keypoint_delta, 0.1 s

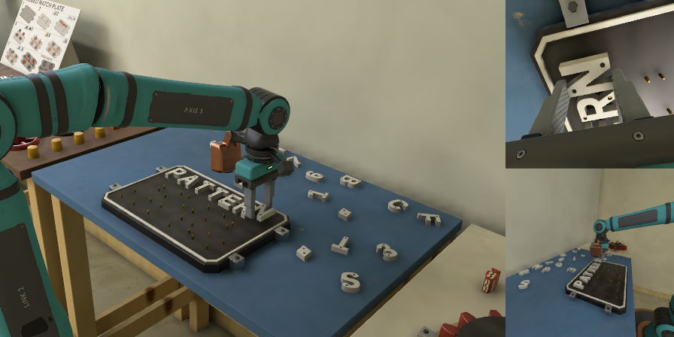R 37 604 1024, 0 100 0, -68 0 -73, 47. Camera 652, 2 44 90, 100 -4 0

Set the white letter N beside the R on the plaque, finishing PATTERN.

R500509501493500492506500507
